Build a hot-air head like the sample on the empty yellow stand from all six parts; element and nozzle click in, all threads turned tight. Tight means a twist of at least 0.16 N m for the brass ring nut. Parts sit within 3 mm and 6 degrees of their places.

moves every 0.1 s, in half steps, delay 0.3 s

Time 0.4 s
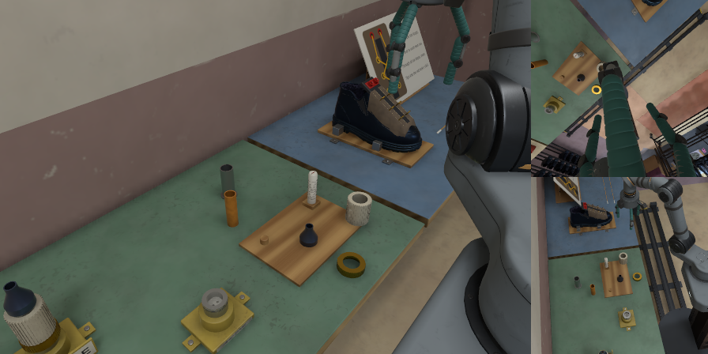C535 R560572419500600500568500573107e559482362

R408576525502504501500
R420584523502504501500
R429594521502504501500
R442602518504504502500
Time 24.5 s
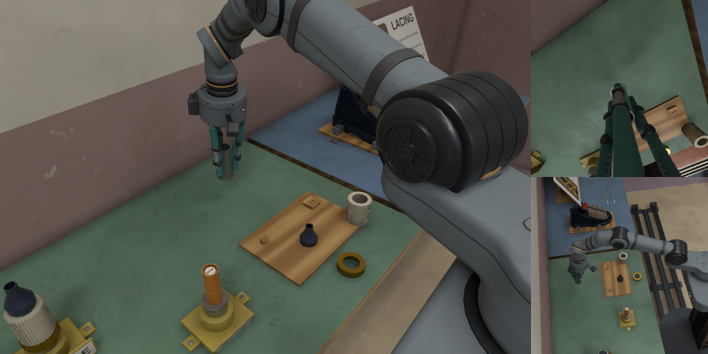C535 R472627436494599509549495587032e504525386

R501460384493498497500
R502468383494498495500e506444437
R501472380494498495500
R504478379493498497500
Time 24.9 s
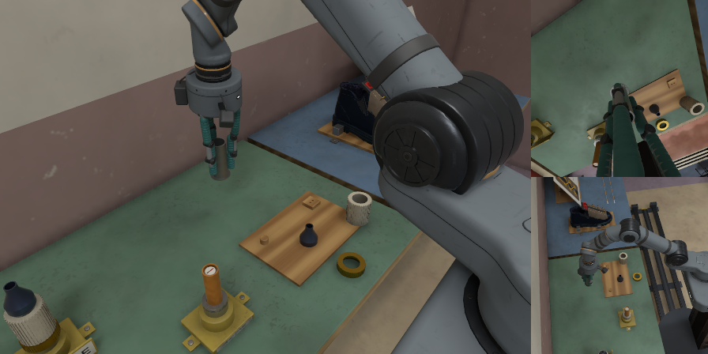C535 R472612411496600507548496588032e505500368

R502482378495498498500
R500488377495498496500
R499492379495498496500
R501498391495498498500
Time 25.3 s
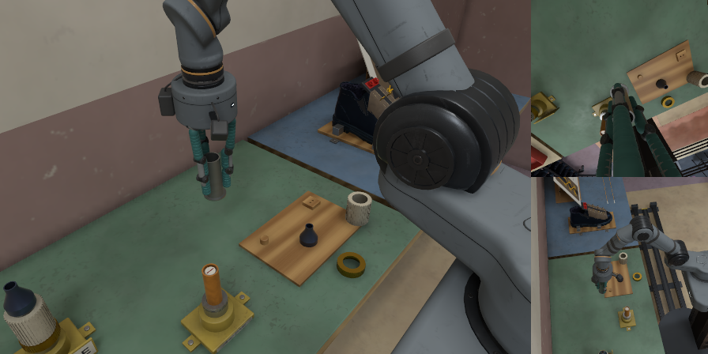C535 R472606385497600504546498589032e506489353

R502502407495498498500
R501508439
R500512470
R500512489
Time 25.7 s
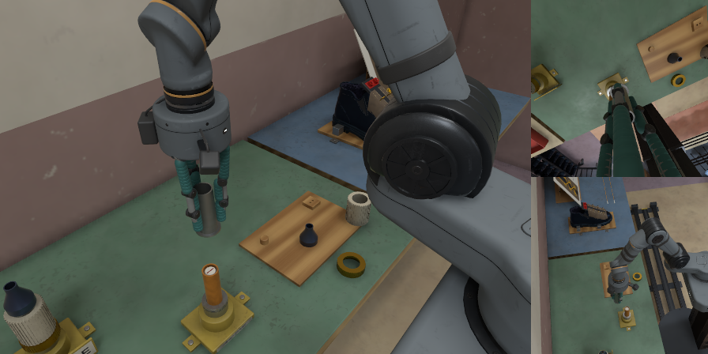C535 R472605363499600503545498589032e506485343

R498508499
hold
R500500500
hold
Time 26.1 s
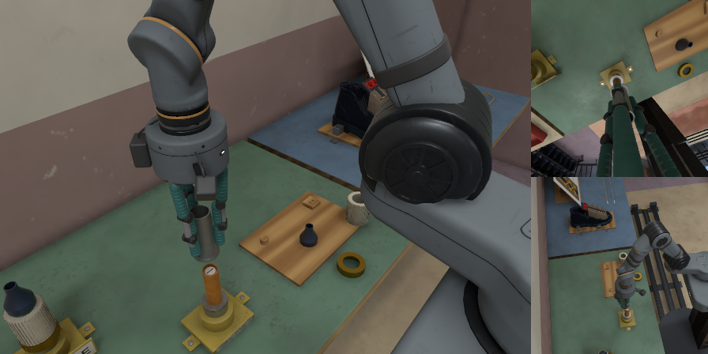C535 R472607354500600501545499589032e503485339

hold
R505506494
R508512488
R507516485501500503500
R504518486
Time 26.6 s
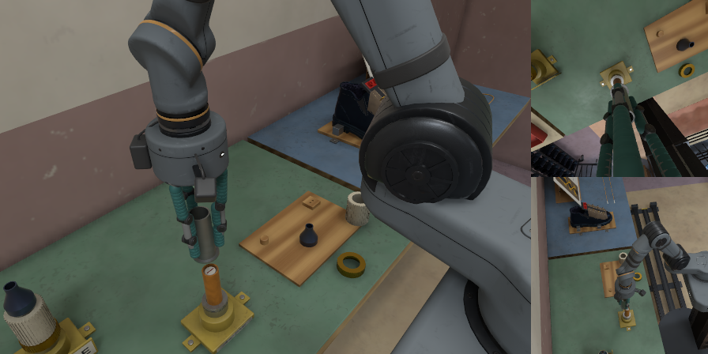C535 R472608354500600501545500589032e503485339

R504516491
R502514496
R500512500
R500512500
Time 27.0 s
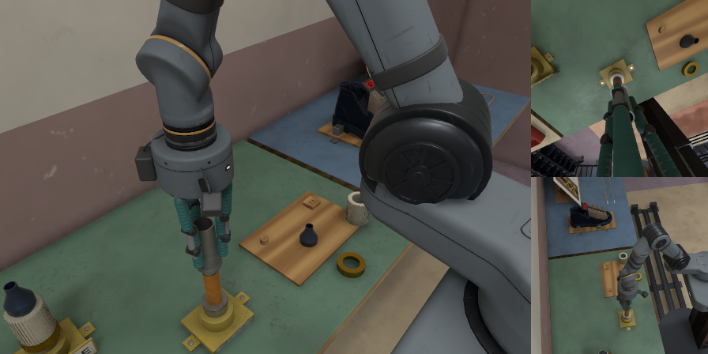C535 R473611351498600501545500589032e501486339

hold
hold
hold
R500516500
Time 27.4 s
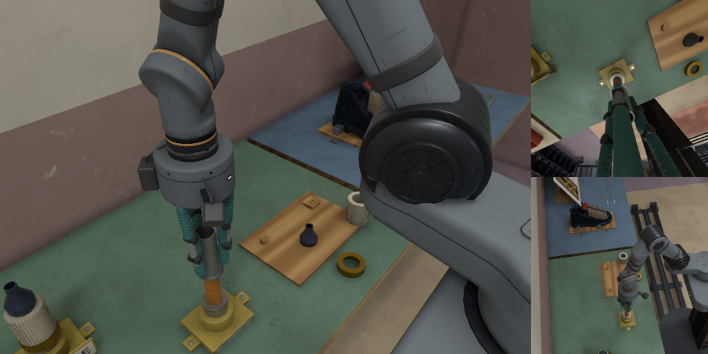C535 R474615351499600501545500589032e499488340

R500534500
R499546502
R499550502
R500550500
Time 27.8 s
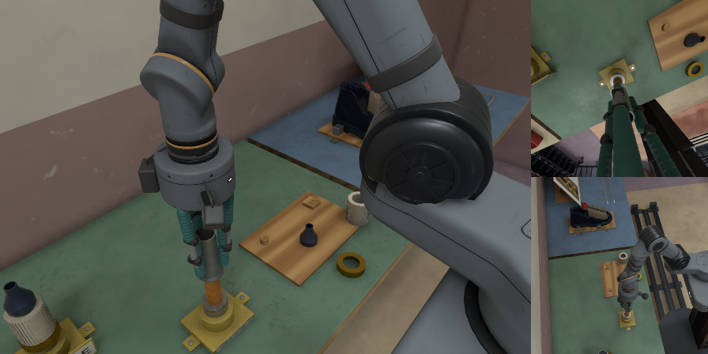C535 R474617351499600501545500589032e495490341

R500546500
R500534500
R500520500e494518508
R500508500e505510504
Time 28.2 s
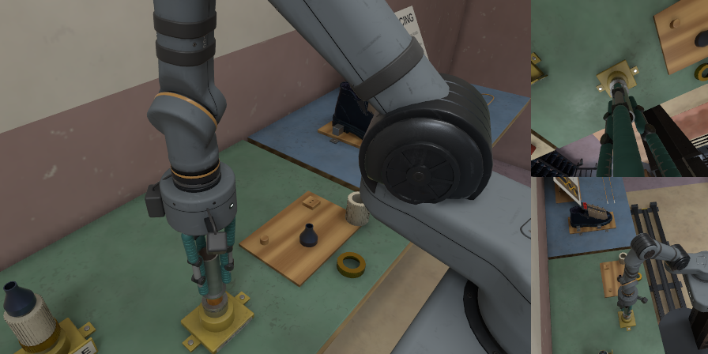C535 R474627351499600501545500589032e489496344

hold
hold
hold
R500502500500500500513
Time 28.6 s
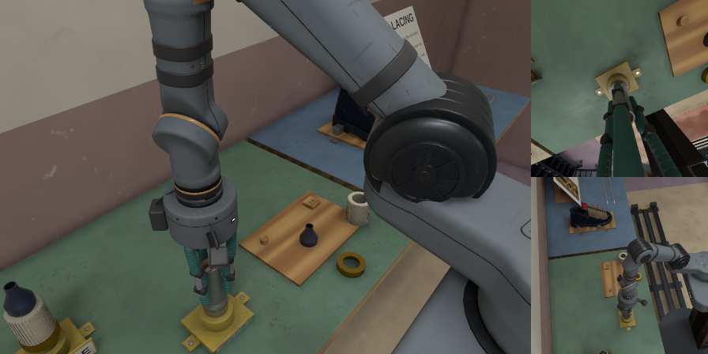C535 R474632351499600501545500589032e486500346

R500502500500502500500
hold
hold
R502498501e512500503
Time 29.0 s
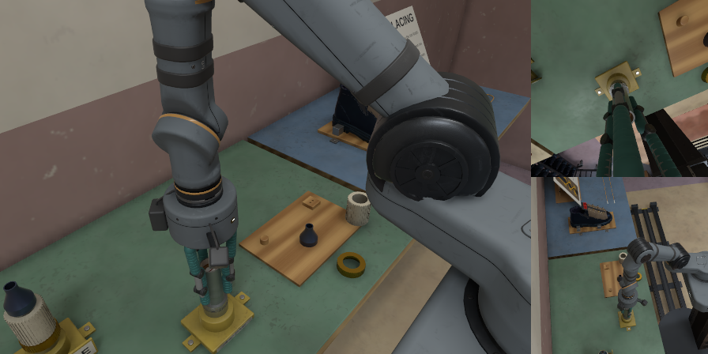C535 R474632351499600501545500589033e486500346

hold
hold
hold
R499480497500498500535
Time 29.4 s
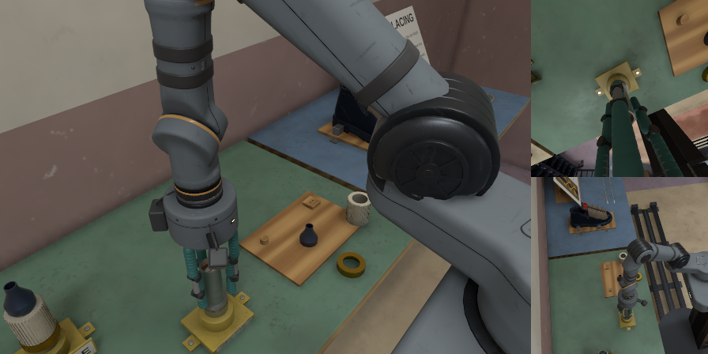C535 R474632351499600501546500589045e487501346

R501456498500496500500
R503430499500488500500
R505416502500480500500
R524432511500478500500
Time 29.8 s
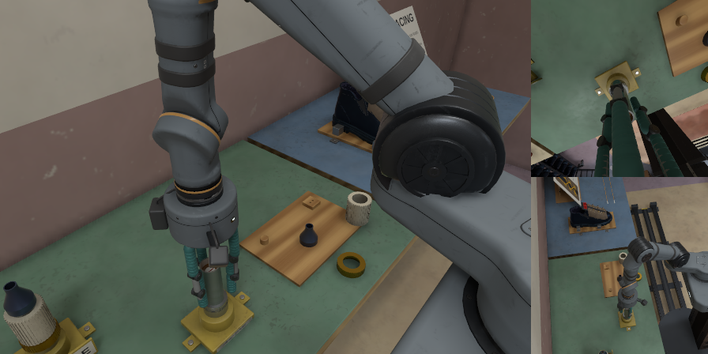C535 R474631351499600501545500589046e489499345

R549460522499478497500
R578484537499476497500
R597500548498472499500e572492541
R606512552500470500500e579504549
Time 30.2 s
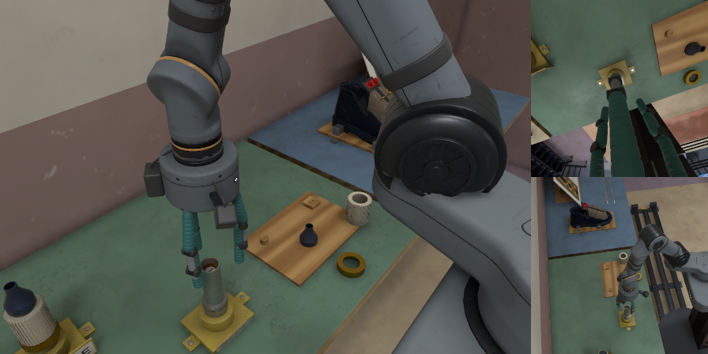C535 R476615352498600501534500594076e502488342

R607520550501472498500e580512547
R606528547501472498500e579520544
R601534548498472499500e578526546
R600540547498472499500e571532547
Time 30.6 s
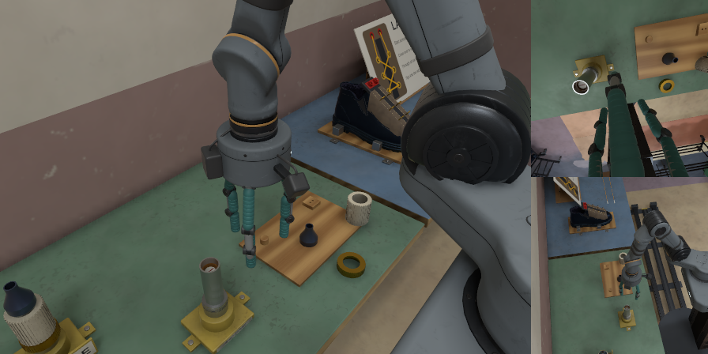C535 R495614361498600500514500599080e518486349

R598548546501472498500e555538549
R592560543501470498500e550546551
R581568539500470500500
R565572531501474498500e519562561
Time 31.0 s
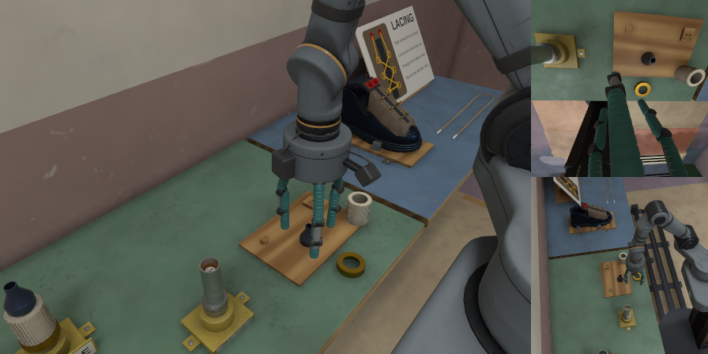C535 R518621372499600500491500600080e534492359

R543570521503480499500e491558559
R517554510502488501500e483546547
R504534502500494500500e485530528
R501516498e489516510
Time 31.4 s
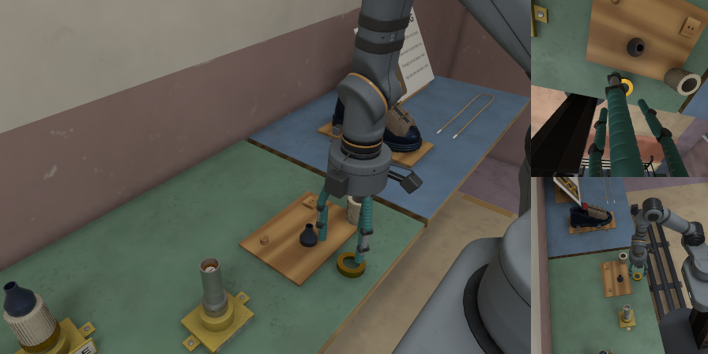C535 R536636380500600499470501595080e543504371

R501506498
R500502500
hold
hold
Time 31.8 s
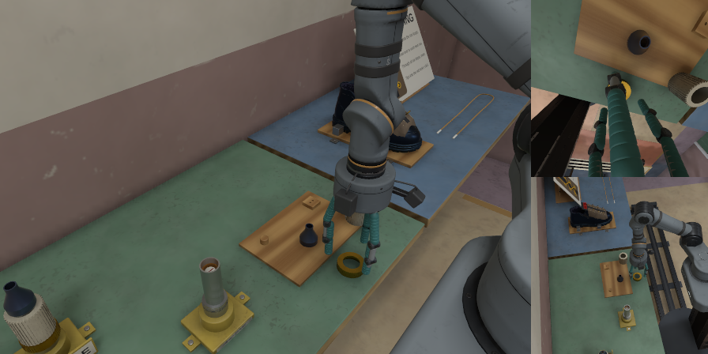C535 R539645381500600499464501593080e540512379

hold
R498516499502500501487
R496532498
R498532499
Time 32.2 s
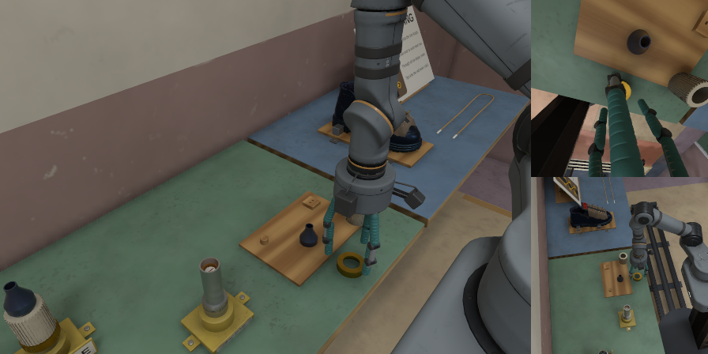C535 R539645381500600500464500593080e540512379

R497522501
R500512500
hold
hold
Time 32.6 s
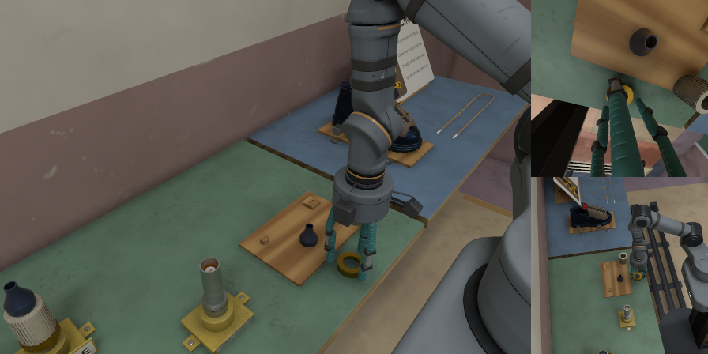C535 R538650381500600500464500593067e538517381

hold
R501502498500500500479
hold
R503502499
hold
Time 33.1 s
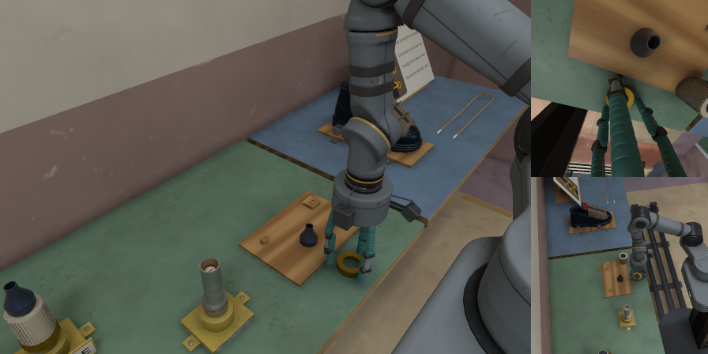C535 R538652381500600500464500593067e538519381

hold
R500480500
R498458499500496500500
R494430495500474500500
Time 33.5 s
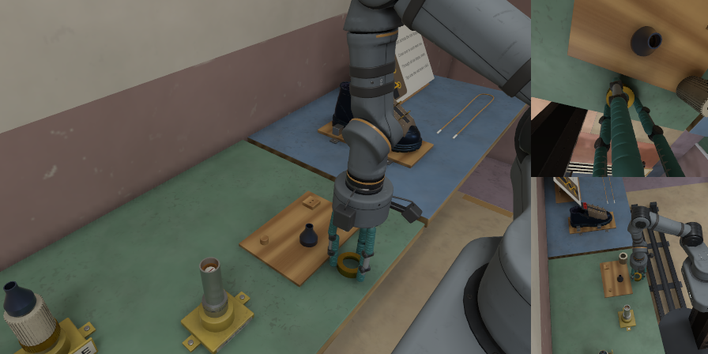C535 R539652381500600500464500593055e538519382

R484410491500450500500
R468408483500440500500e514418434
R453414479500438500500e509428427
R438424472498436499500e497444433
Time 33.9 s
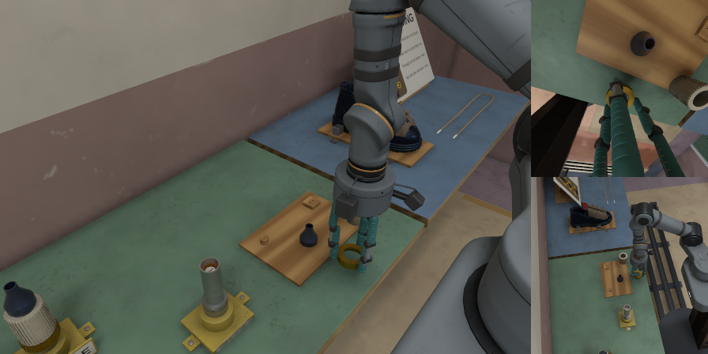C535 R538643380500600501457499590055e540510378

R426434465498434499500
R418446463500436500500
R412456461500436500500
R409462459500434500500
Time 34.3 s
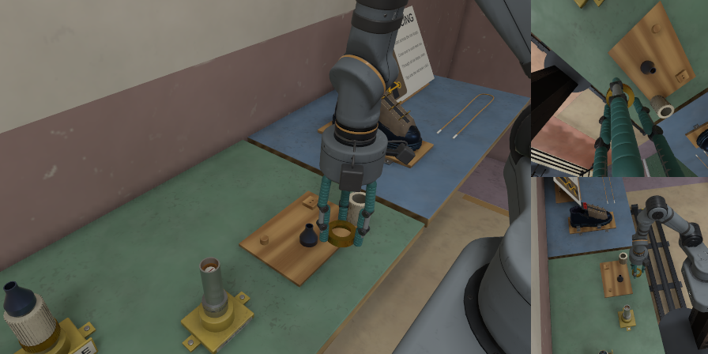C535 R529624376499600501421499561054e542494363

R410468457500436500500
R408474457500436500500
R408480457497438501500
R405484458499436502500
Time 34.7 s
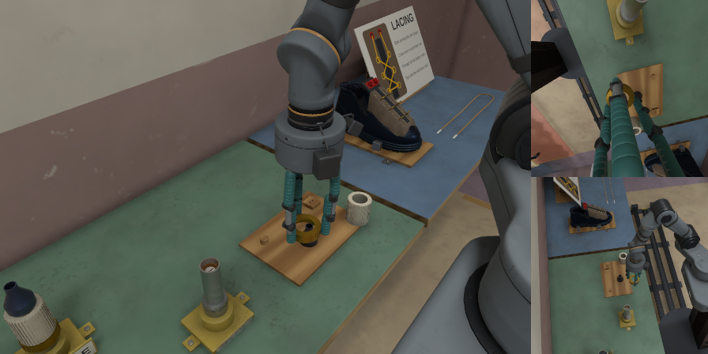C535 R510614368500600501401500515054e535488352

R409490459499438502500
R419496461500444500500
R431502469499454502500
R454508480501472503500
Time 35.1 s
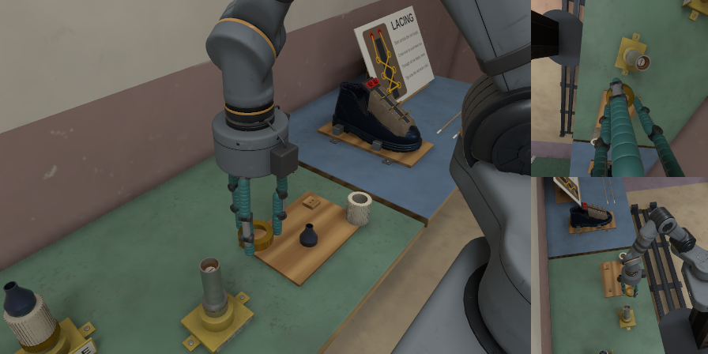C535 R489609358500600500406500467054e523488346

R478510490
R495510498499498502500
R500506500
R499504502
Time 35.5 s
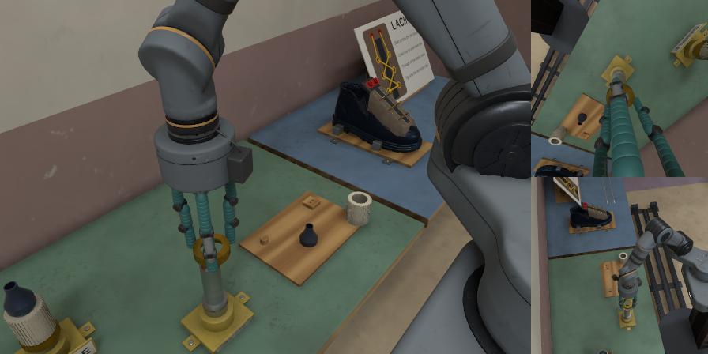C535 R474609351500600500422500437054e513491342

hold
hold
hold
R500504500
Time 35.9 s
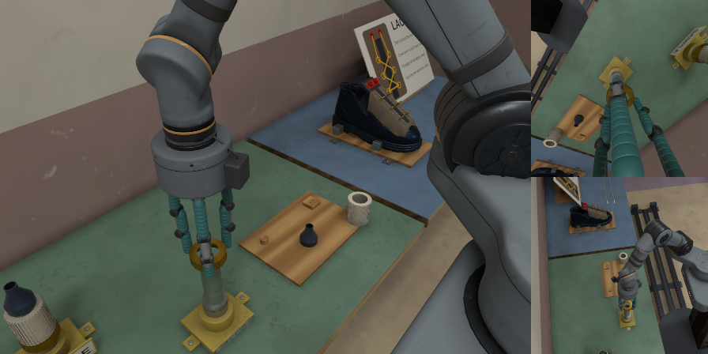C535 R474611351499600500423499436054e511492343

R500510500
R500514500501500498500
R500516500
R497520501
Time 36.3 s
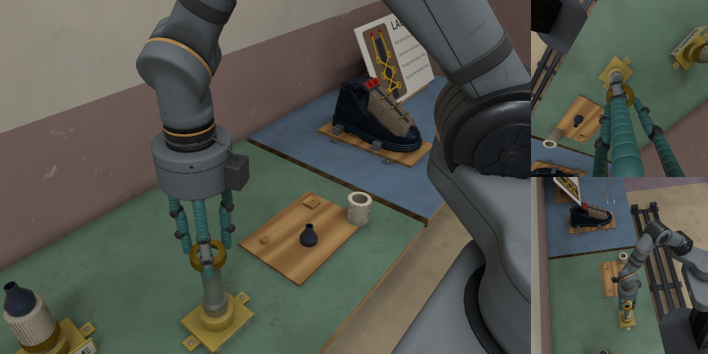C535 R474612351499600500423499436054e511492343

R499524502
R500522500
R500514500
R500506500
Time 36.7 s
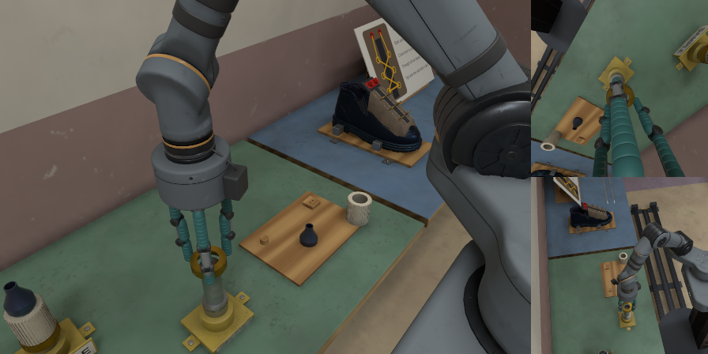C535 R473616351500600500423500436054e508494343

hold
hold
R500516500
R500534500
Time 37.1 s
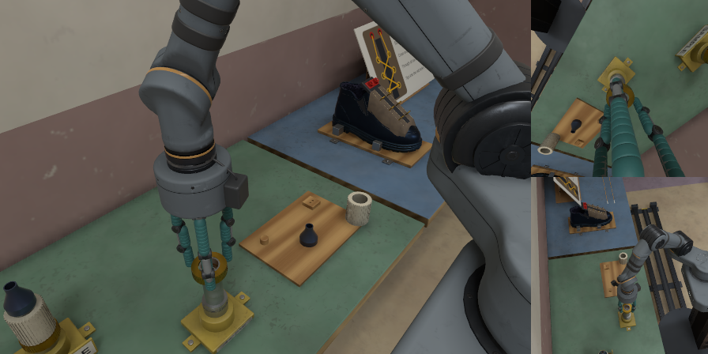C535 R473619351500600500423500436054e506496344

R498546499
R498552499
R500552500e482538505
R500548500
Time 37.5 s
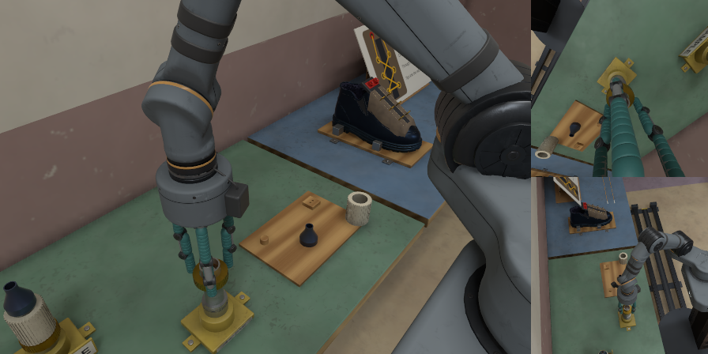C535 R473624351500600500423500436054e504499344

R500536500
R500522500
R500510500
hold
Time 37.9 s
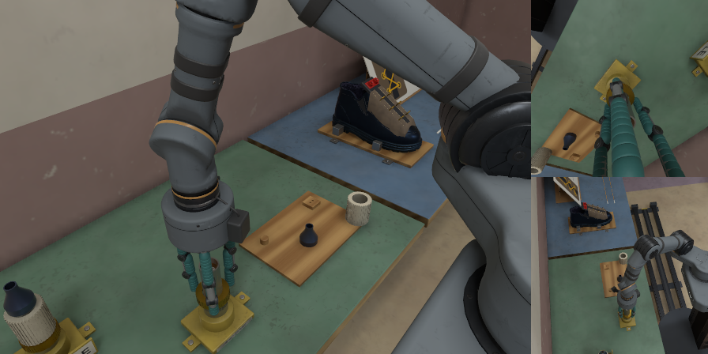C535 R473636351500600500423500436054e498509345

hold
R497504501502528501500
R497504501502558501500
R497504501500580500500
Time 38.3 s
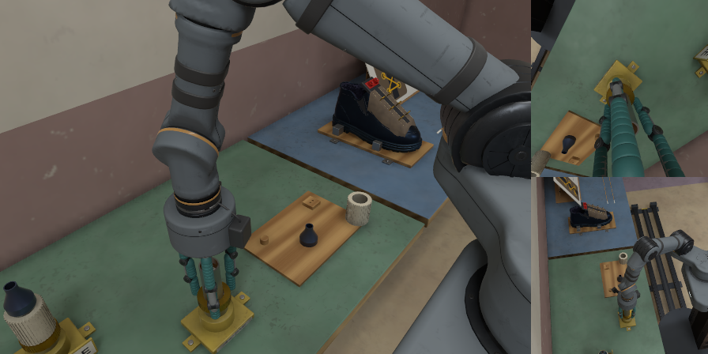C535 R473637351500600500423500436054e497509346

R498502499500596500500
R498502499500600500500
R498502499499604502500
R498502499499604502500
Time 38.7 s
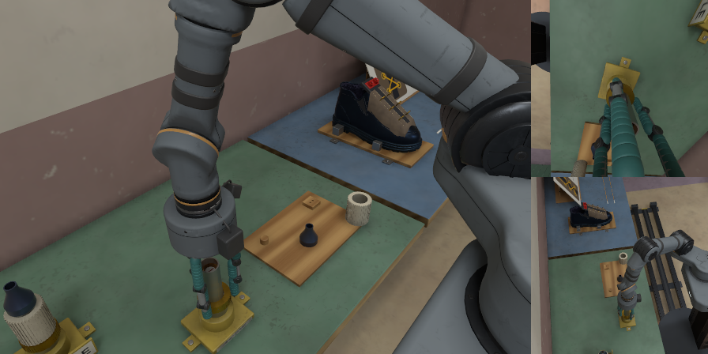C535 R474637351500600500402500478054e497509346

R498502499500604500500e507504499
R498502499499604502500
R498502499499604502500
R498502499500604500500
